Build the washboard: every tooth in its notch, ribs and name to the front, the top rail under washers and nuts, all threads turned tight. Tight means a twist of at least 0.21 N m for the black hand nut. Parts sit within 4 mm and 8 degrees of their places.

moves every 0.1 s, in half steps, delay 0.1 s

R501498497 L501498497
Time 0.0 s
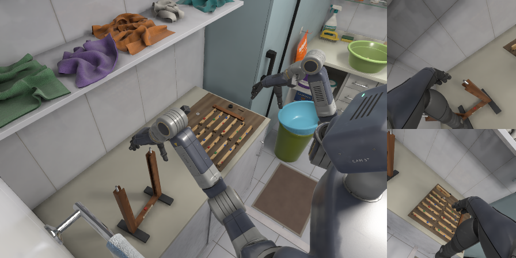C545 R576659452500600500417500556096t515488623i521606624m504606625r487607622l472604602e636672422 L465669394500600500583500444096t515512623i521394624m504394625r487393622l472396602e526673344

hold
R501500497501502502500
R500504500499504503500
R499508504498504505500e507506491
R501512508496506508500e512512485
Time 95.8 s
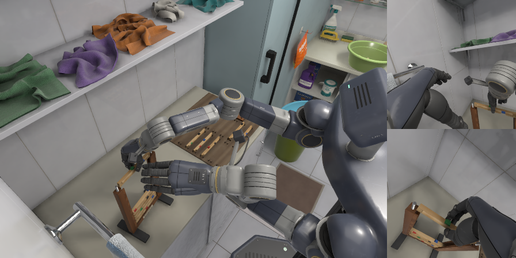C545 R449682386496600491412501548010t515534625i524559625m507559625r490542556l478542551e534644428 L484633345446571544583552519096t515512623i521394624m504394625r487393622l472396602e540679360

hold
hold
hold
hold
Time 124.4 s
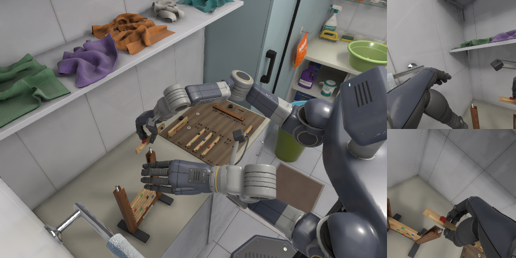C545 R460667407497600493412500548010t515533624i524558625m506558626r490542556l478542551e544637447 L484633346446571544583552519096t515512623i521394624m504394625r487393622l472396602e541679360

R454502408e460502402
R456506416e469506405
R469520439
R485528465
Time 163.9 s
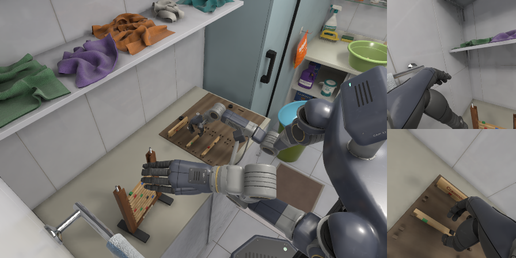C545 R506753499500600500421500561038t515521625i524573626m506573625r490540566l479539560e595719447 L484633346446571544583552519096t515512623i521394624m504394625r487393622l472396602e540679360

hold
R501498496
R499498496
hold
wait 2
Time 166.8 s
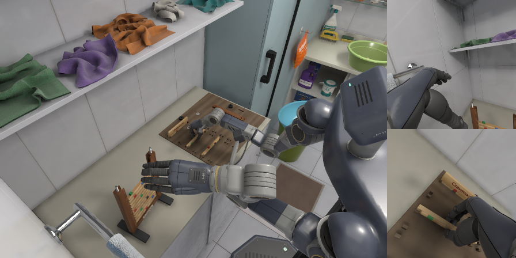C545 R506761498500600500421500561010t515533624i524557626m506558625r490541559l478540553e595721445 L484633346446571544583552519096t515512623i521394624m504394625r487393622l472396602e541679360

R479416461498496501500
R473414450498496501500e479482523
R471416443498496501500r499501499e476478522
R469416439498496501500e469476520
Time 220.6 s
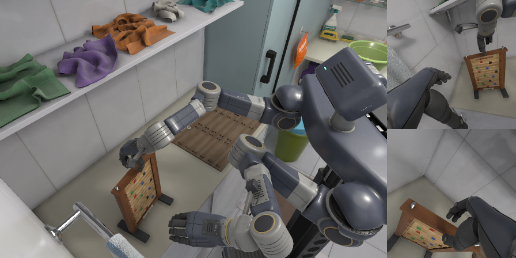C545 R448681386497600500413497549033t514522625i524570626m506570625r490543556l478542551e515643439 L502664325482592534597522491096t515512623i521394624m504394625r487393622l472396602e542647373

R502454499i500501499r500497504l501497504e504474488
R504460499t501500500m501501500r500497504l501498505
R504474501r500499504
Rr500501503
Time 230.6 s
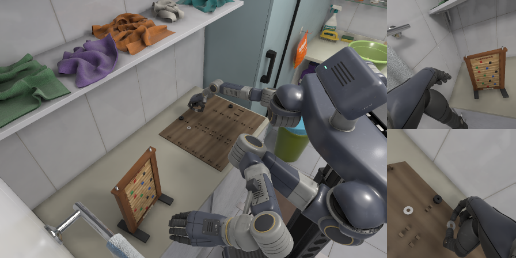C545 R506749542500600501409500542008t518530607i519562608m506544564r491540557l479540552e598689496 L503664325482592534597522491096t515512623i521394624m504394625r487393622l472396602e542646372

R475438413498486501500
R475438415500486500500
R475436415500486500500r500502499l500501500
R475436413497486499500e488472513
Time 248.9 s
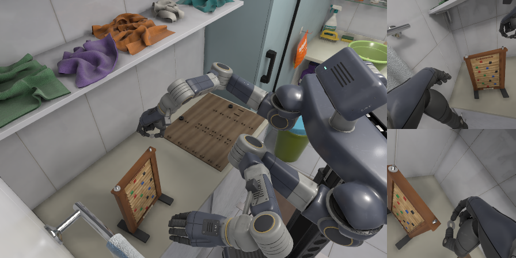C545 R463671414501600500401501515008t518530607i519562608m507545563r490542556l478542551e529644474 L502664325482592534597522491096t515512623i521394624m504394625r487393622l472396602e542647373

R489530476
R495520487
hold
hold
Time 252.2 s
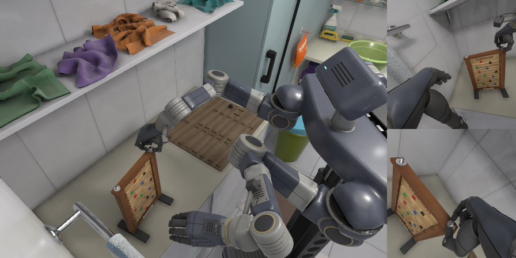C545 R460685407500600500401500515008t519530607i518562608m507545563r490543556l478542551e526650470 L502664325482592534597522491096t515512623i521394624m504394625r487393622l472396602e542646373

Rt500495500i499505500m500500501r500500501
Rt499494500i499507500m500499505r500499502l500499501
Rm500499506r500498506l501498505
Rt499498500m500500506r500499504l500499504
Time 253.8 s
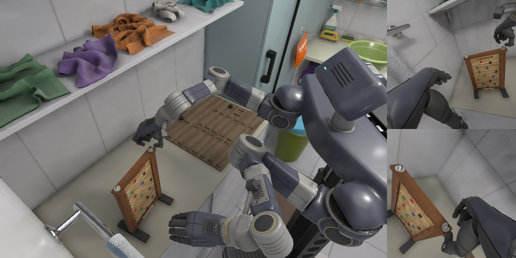C545 R460677408500600500401500515019t517523607i517571608m507544574r490540566l479539559e526646470 L502664325482592534597522491096t515512623i521394624m504394625r487393622l472396602e542647373

R501466497
hold
R504496499
hold
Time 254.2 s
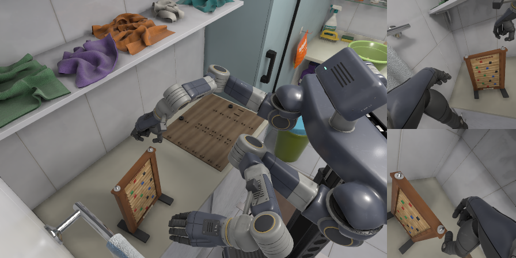C545 R460672407500600500401500515019t517523607i517571608m507544574r490540566l479539559e525643468 L502664325482592534597522491096t515512623i521394624m504394625r487393622l472396602e542647373

hold
Rt500500501i500501502m500500501
Rt501495508i500508510m499501511
Rt502482516i501521516m498513533
Rt499471515i505529513m499543547
Rt500472508i506524506m501557538
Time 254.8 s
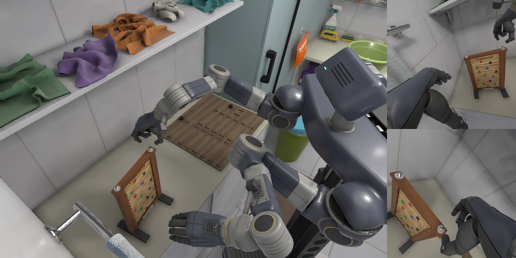C545 R460672407500600500401500515040t519512619i517586622m505549598r490540566l479539559e526643468 L502664325482592534597522491096t515512623i521394624m504394625r487393622l472396602e542647373

Rt498482501i506512501m502548517
Rt498492499i503505500m501525502
Rm500509499
hold
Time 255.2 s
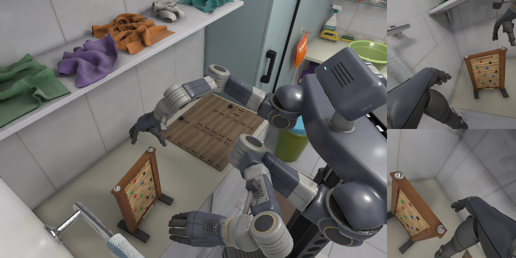C545 R460672407500600500401500515096t516488623i523605625m506604626r490540566l479539559e526643468 L502664325482592534597522491096t515512623i521394624m504394625r487393622l472396602e542647373

Ri500501500
R509498512t499508501i500488501m500492499
R521498535t500511501i500483501m500489499
R535502562t500513501m500488500e540506556
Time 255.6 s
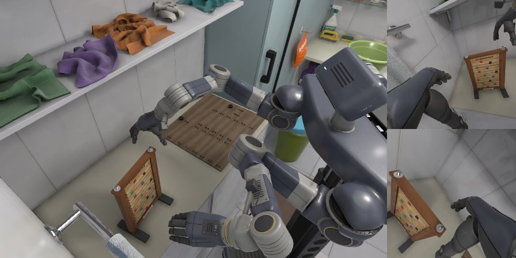C545 R460672408500600500401500515096t515490624i524603625m506604625r490540566l479539559e526644469 L502664325482592534597522491096t515512623i521394624m504394625r487393622l472396602e542647373

R545508583t500512500i500489500m500487501
R545518594t500512500i500487500m500487500
R539532594t500512500i500488500m500488500
R534542592t500511500i500495500m500490500e571542559
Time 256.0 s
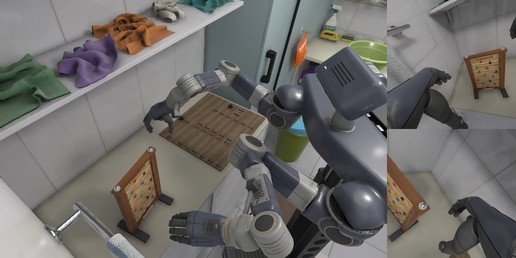C545 R469674426500600500401500515064t515506624i524583625m506587625r490540566l479539559e537647484 L503664325482592534597523491096t515512623i521394624m504394625r487393622l472396602e542646373

R529550590t500504500i500498500m500495500e575540554
R528554588t500503500i500499500m500496500
R528554588t500499500m500499500
R528556588t500506499i500496499m500496499r500500499l500501499
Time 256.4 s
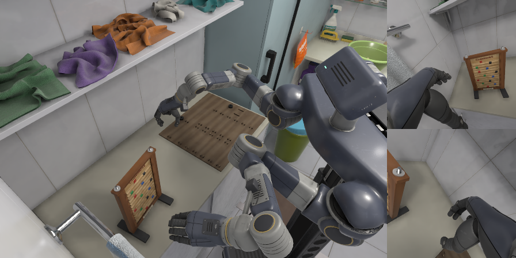C545 R476687449500600500401500515047t515515625i523577625m506577625r490540566l479539559e554657496 L502664325482592534597522491096t515512623i521394624m504394625r487393622l472396602e542646373

R526554588t500502500i500499500m500499500r500500501l500501500e577542523
R526554588t500508499i500496500m500496499r500500499l500500499e574538516
R526554588t500499501i500502501m500501501r500500501l501500501e571544508
R526554588t500499500e567540503
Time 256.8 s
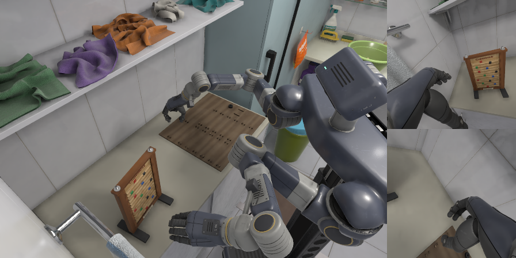C545 R480698466500600500401500515041t515519624i524575625m506575625r490540566l478539559e572668501 L502664325482592534597522491096t515512623i521394624m504394625r487393622l472396602e542647373

R528554588t500497500e561536499
R530552587e558534496
R534550588e557532492
R540550586e553530489
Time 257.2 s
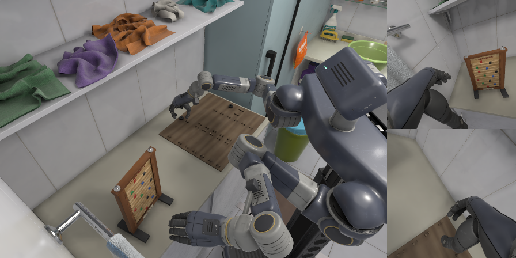C545 R487711489500600500401500515043t515518624i524576626m506576626r490540566l479539559e586676501 L502664325482592534597522491096t515512623i521394624m504394625r487393622l472396602e542647373

R544546584e551528488
R545540575500502500500e543522489
R539532560500508500500
R535524549502518499500
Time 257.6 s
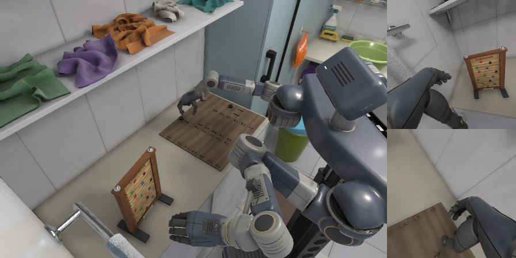C545 R496721507500600499401500516044t515518624i523576626m506576626r490540566l479539560e598682499 L503664325482592534597522491096t515512623i521394624m504394625r487393622l472396602e542647373

R532518541502528499500
R533516539501536502500
R535516538501538502500
R535516536502536499500e509542478
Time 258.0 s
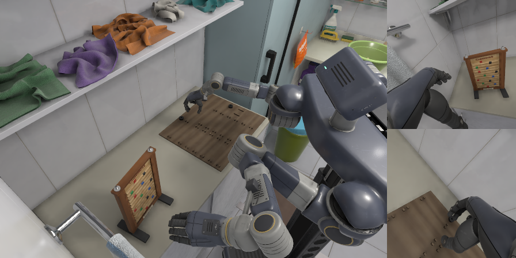C545 R503726516500600500408500538044t515518624i523576626m506576626r490540566l479539560e604686496 L502664325482592534597522491096t515512623i521394624m504394625r487393622l472396602e542647372

R535516536502536499500e493570462
R536516536500538500500e488576455
R538514535500538500500e487562460
R540512534500536500500e488546468
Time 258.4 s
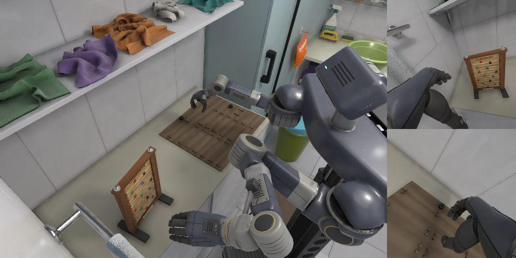C545 R511730525500600500422500563044t515518624i523576626m506576626r490540566l479539560e604698489 L502664325482592534597522491096t515512623i521394624m504394625r487393622l472396602e542646373

R540512534502536499500e490536472
R542512534501536497500e491530476
R542510534500536500500e484530474
R540510534500536500500e478534470
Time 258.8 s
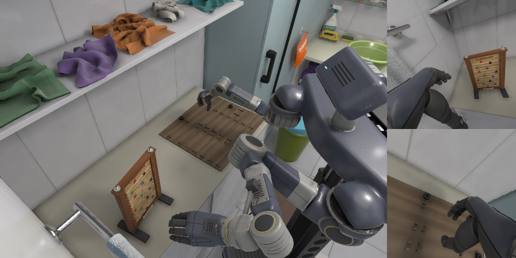C545 R519733533500600500442500582044t515518624i523576626m506576626r490540566l479539560e603707482 L503664325482592534597522491096t515512623i521394624m504394625r487393622l472396602e542646373

R541510532502536499500e472534470
R543510531502538499500e471530472
R543510531500538500500e470526475
R542510534500536500500e468520478
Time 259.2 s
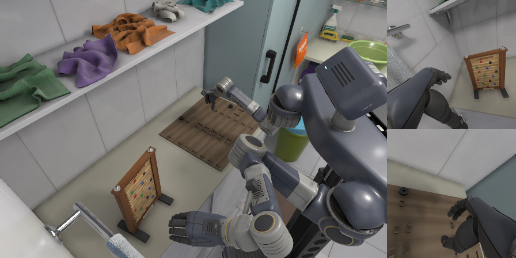C545 R528736540500600500468500595044t515518624i523576626m506576626r490540566l479539560e598715475 L502664325482592534597522491096t515512623i521394624m504394625r487393622l472396602e542647373

R542510534502536499500e468516482
R543510531502536499500e467512486
R543512531500536500500e468510488
R541510532500536500500e473502497
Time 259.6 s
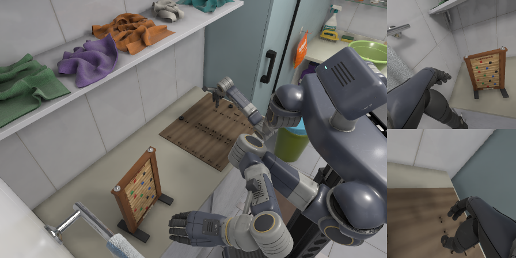C545 R537739548500600500495500600044t515518624i523576626m506576626r490540566l479539560e591719471 L502664325482592534597522491096t515512623i521394624m504394625r487393622l472396602e542647373

R541510532501538497500
R544508533501538497500
R544508533502536499500
R544510533500536500500
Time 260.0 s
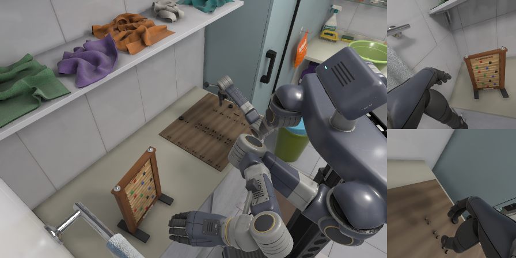C545 R546741556500600500523500597044t515518624i523576626m506576626r490540566l479539560e587718472 L502664325482592534597523491096t515512623i521394624m504394625r487393622l472396602e542646373

R541510532500536500500
R541510532502536499500
R541510532502536499500
R541512532500536500500
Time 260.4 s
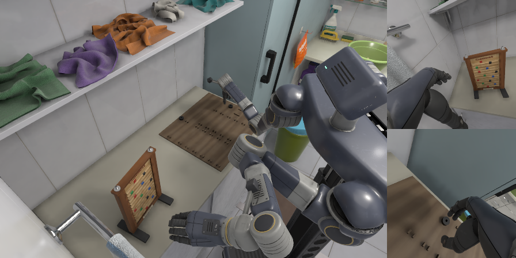C545 R555744563500600500549500587044t515518624i523576626m506576626r490540566l479539560e585715476 L502664325482592534597522491096t515512623i521394624m504394625r487393622l472396602e542646373

R541516530500536500500
R534528524500530500500
R523542515
R514536508503504501500
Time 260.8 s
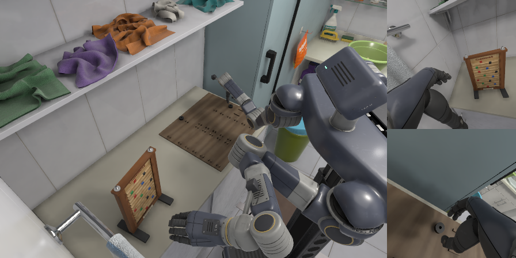C545 R563750569500600499568500573044t515518624i523576626m506576626r490540566l479539560e582710481 L502664325482592534597523491096t515512623i521394624m504394625r487393622l472396602e542646373

R507516502
hold
hold
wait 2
R499514498t500505501i500494500m500494500
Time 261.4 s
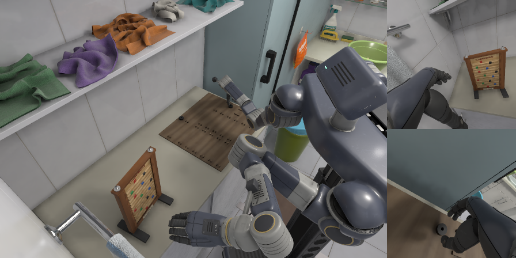C545 R564753570500600500569500572044t515518624i523576626m506576626r490540566l479539560e582711480 L502664325482592534597522491096t515512623i521394624m504394625r487393622l472396602e542646372

R499528498
R499530496t500505500i500494500m500494500
R499526498500500500500t500506500i500494500m500494500
R501520497t500506500i500494500m500494500
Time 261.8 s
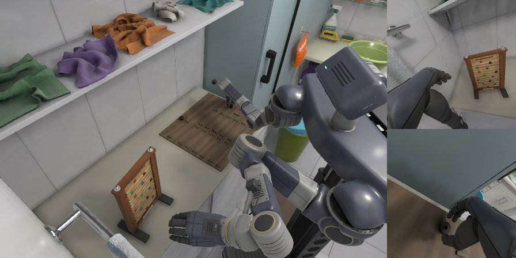C545 R564758570500600500569500572033t515522625i523571626m506570626r490540566l479539560e582711480 L502664325482592534597522491096t515512623i521394624m504394625r487393622l472396602e542646373

R501512497t500505500i500494500m500494500
R501506497t500506500i500494500m500494500
Rt500503499i500498499m500498499
Rt500509498i500497499m500497498r500500499l500500499
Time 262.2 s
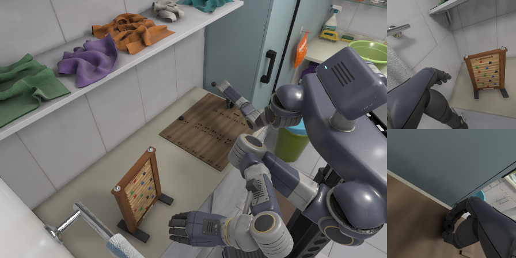C545 R563762570500600500569500573024t515526625i524565626m506565626r490540566l479539560e581711480 L502664325482592534597522491096t515512623i521394624m504394625r487393622l472396602e542646373

R502502499t501514496i499495498m500495497r500500497l500500497
Rt501517495i499493498m500493497
Rt501515496r500500497l501500497
Rt501515496i499492498m500492497r500500497l501501498
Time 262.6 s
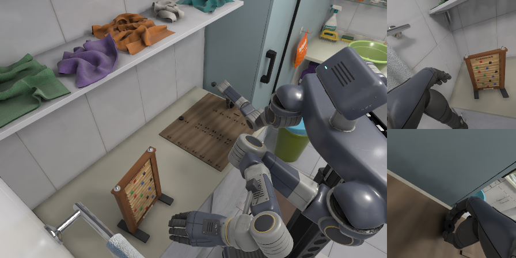C545 R563762570500600500569500573021t516528624i524564625m506565625r490540564l479539557e581711480 L502664325482592534597522491096t515512623i521394624m504394625r487393622l472396602e542646373

Rr500500497l501501498
R503498497r500500497l500500498
R501494497
R499474496r500501497l500500498e506496504
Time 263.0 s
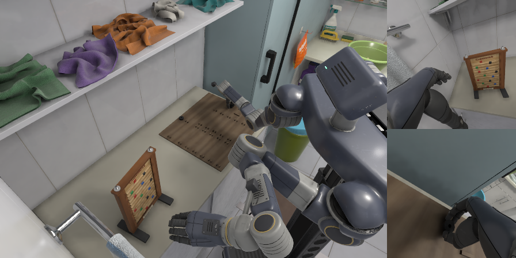C545 R563762570500600500569500572021t516528624i524564626m506565625r490540560l479540554e581711480 L502664325482592534597522491096t515512623i521394624m504394625r487393622l472396602e542647373

R492452490500498500500
R477442472500486500500
R458442456500472500500r500501498l500501499
R448446445500466500500
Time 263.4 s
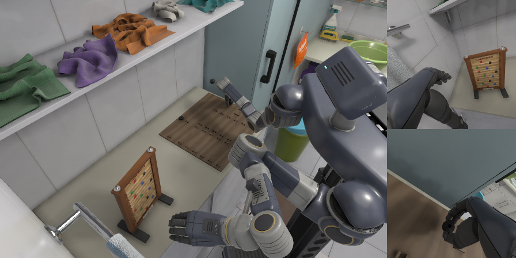C545 R559752566500600500563500577021t516528624i524564626m506565625r490541558l479540553e583712479 L503664325482592534597522491096t515512623i521394624m504394625r487393622l472396602e542646373

R442450440500466500500
R440454441498464501500r499501499l500501499
R440454441498464501500e502510487
R442454440500464500500e503508490
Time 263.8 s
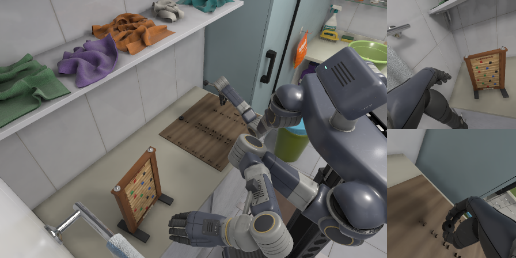C545 R546741553500600500540500592021t516528624i524564626m506565625r490542556l478542551e583717472 L502664325482592534597522491096t515512623i521394624m504394625r487393622l472396602e542646373

R442454440500464500500
R441456438498464501500
R441454438498464501500
R442454440500464500500
